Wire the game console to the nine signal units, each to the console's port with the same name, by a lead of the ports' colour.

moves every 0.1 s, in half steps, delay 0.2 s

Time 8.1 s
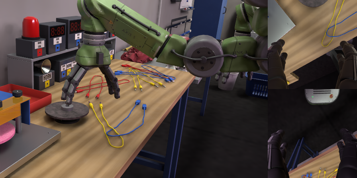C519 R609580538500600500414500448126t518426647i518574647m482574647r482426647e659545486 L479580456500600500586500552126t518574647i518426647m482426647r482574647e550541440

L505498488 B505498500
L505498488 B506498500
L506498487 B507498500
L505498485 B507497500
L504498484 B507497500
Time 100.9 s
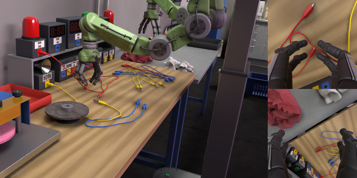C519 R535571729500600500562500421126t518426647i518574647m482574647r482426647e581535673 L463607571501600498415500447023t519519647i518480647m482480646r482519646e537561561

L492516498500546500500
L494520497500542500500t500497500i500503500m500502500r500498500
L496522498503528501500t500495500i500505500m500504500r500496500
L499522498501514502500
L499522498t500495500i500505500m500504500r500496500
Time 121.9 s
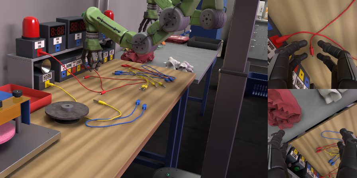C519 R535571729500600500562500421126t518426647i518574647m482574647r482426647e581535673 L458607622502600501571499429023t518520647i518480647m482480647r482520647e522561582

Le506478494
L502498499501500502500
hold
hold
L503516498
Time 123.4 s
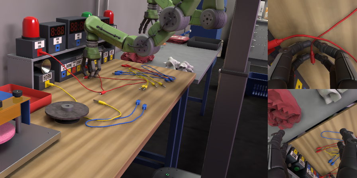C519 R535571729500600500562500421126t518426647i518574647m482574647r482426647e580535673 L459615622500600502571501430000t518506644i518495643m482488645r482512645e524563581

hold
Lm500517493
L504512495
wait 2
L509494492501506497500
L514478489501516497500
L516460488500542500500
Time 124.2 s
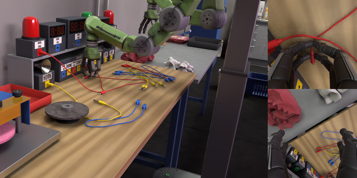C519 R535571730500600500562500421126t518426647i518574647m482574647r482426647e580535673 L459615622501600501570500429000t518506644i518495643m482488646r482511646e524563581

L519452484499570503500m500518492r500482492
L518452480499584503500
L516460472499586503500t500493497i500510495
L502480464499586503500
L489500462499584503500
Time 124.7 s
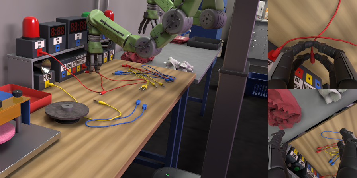C519 R535571729500600500562500421126t518426647i518574647m482574647r482426647e581535673 L463604617499600501517501401000t518506644i518495643m482488646r482511646e527564578

L490506476498552501500
L497502490498518501500
hold
L503498501500500500500i500509496m500517493r500483493
Lt500501500i500499501m500507498r500493498
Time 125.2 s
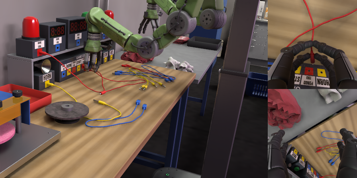C519 R535571729500600500562500421126t518426647i518574647m482574647r482426647e581535673 L461604612498600501477501403000t518506644i518495643m482488646r482511646e528563576

Lt500503501i500496502m500505499r500496499
hold
Lt500501500i500499500m500507498r500494498
Lt500495497i500507496m500514494r500487494
L502496496t500491495i500513493m500519491r500481491
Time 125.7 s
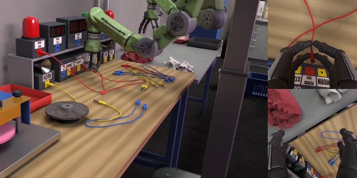C519 R535571729500600500562500421126t518426647i518574647m482574647r482426647e581535673 L461604612499600501477501403001t518509645i518492645m482488647r482512647e528563576

L494502494500518500500t500491496i500512494
L478514494499548503500t500496499i500505498m500513494r500487494
L466518497499550503500t500503502i500496502m500504499r500495499
L464516503501526502500
L474510504r500495498
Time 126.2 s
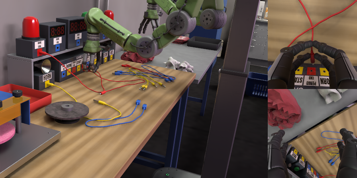C519 R535571729500600500562500421126t518426647i518574647m482574647r482426647e581535673 L457607612498600501454500411000t518507644i518494644m482489646r482512646e525562577

Lt500498499i500502499m500509496r500491496
L499498498t500493497i500510496m500515493r500485493
L503496498500500500500t500491496i500513494m500519491r500482491
hold
Lt500501500i500501500m500508497r500492497
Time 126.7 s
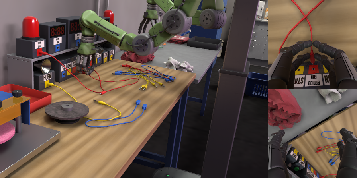C519 R535571729500600500562500421126t518426647i518574647m482574647r482426647e581535673 L453608612498600501451500413000t518507644i518494644m482489646r482512646e522561577

Lt500503501i500496502m500504499r500496499
hold
Lt500501500i500498500m500505498r500494498
L500498500t500495498i500506497m500512495r500487495
L493498504500494500500t500490496i500513493m500518491r500481491
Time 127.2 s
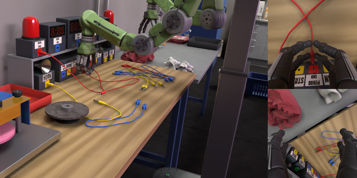C519 R535571729500600500562500421126t518426647i518574647m482574647r482426647e581535673 L454608612498600501451500413002t518509645i518492645m482488647r482512647e522561577

L485498509500490500500t500491496i500512494
L483498510t500496498i500506497m500514494r500486494
L487498505t500503501i500497501m500504498r500496498
L492500502
L493498500i500497501
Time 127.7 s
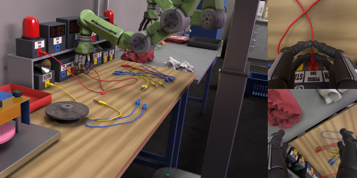C519 R535571730500600500562500421126t518426647i518574647m482574647r482426647e581535673 L450608615498600501455500411000t518507644i518494643m482489646r482511646e519559579

L496496500502500503500t500499500i500501500m500508498r500492497
L497494499502500508500t500494497i500508497m500514494r500486494
Lt500491496i500513495m500518492r500482492
Li500512495m500518492
Lt500492497
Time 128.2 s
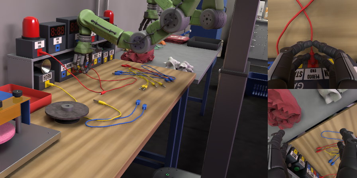C519 R535571729500600500562500421126t518426647i518574647m482574647r482426647e581535673 L449608615495600502455500411000t518507644i518495643m482489646r482511646e520560579

Lt500496499i500505498m500512495r500488495
Lt500499500i500501500m500508497r500492497
hold
Lt500501501i500498501m500504499r500496499
Lt500498499i500503499m500509497r500491497
L497498499t500497499
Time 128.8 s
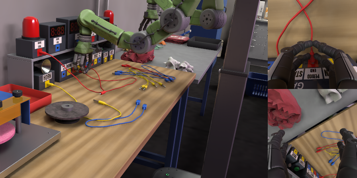C519 R535571729500600500562500421126t518426647i518574647m482574647r482426647e581535673 L449608615495600502455500411000t518508645i518494645m482489646r482511647e520559579

L494498501i500505498m500510496r500490496
L492498502t500497499
L490498503t500499500i500501500m500503499r500498499
L488498503t500502501i500497502m500497502r500503502
L491498501t500498501i500501502r500503502
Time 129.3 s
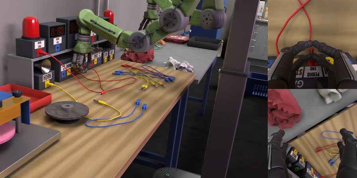C519 R535571729500600500562500421126t518426647i518574647m482574647r482426647e581535673 L447608616495600502455500411000t518507645i518494644m482493645r482506645e518558580

Lt500497501
Li500504500
Lt500491496i500514494m500515494r500485494
Lt500492496i500513494m500514495r500486495
Lt500497498i500506497m500506498r500494498
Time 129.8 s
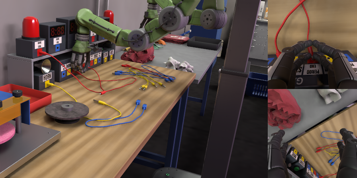C519 R536571729500600500562500421126t518426647i518574647m482574647r482426647e580535673 L446607616495600502455500411000t518506647i518493647m482491647r482509647e517557581

L499500498t500500499i500502498m500502499r500498499
L502500499t500507500i500494500m500495500r500506500
Lt500512500i500487500m500489500r500512500
Lt500512500i500486500m500488500r500513500
Li500490500
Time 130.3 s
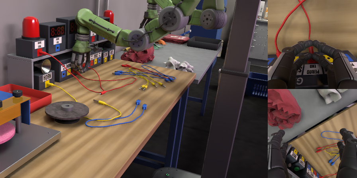C519 R535571729500600500562500421126t518426647i518574647m482574647r482426647e580535673 L446607616495600502455500411006t518512647i518490646m482490646r482510646e517557580

Lt500503500
L501500497500498500500
L505500501501488502500t500501500i500499500m500498500r500502500
L509500507504472507500
L512500509503462510500
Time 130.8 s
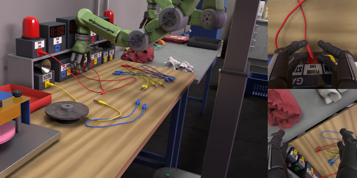C519 R535571729500600500562500421126t518426647i518574647m482574647r482426647e580535673 L446607616494600502458500409024t518520647i518480646m482480646r482520646e517558580

L516498507503460510500
L516500507502462511500
L512500509502462511500
L508508505502474508500
L503516501
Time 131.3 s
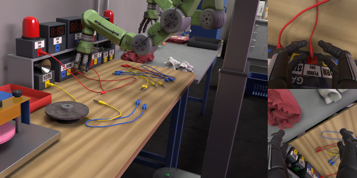C519 R535571729500600500562500421126t518426647i518574647m482574647r482426647e581535673 L449608619485599501489500401025t518520646i518480646m482479646r482521646e524562580

L502520499500498500500
L502520499
L501514497
L502510499
L502504499
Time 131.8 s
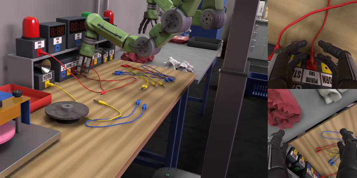C519 R535571729500600500562500421126t518426647i518574647m482574647r482426647e581535673 L449612619483599500498500400025t518521646i518480646m482479646r482521646e525564580

hold
hold
Lt500496500i500503500m500503500r500497500
Lt500495500i500504500m500509500r500492500
Li500504500m500509500r500490500
Lt500495500i500504500m500504500r500496500
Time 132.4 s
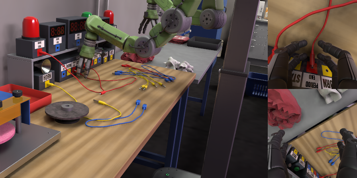C519 R535571729500600500562500421126t518426647i518574647m482574647r482426647e581535673 L449613619483599500498500400020t518518646i518482646m482482646r482518646e525564580

Lt500495500i500504500m500504500r500496500
Li500504500m500500501r500501500
Lt500499500i500501500m500501500r500499500
Lt500498499i500504499m500506498r500494498
Lt500495497i500508496m500511495r500489496
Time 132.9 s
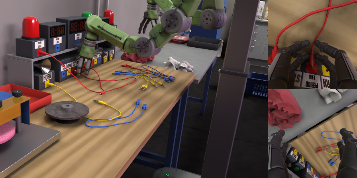C519 R535571729500600500562500421126t518426647i518574647m482574647r482426647e581535673 L449613619483599500498500400009t518512646i518487646m482486647r482514647e525564580

Lt500493496i500511495m500513494r500487494
Lr500488495
Lt500497499r500488495
Lt500502501i500498501m500506498r500494498
Lt500503502i500495502m500503499r500497499
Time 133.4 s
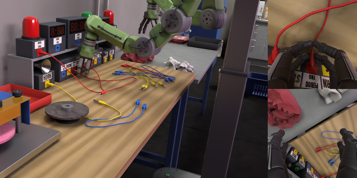C519 R535571729500600500562500421126t518426647i518574647m482574647r482426647e581535673 L449613619483599500498500400000t518507644i518494643m482488646r482512646e525564580

hold
Lt500499500i500499500m500507497r500493497
Lt500496498i500506497m500512495r500488495
L501498497t500495498i500508497m500513495
L500496496500502500500m500512495r500488495
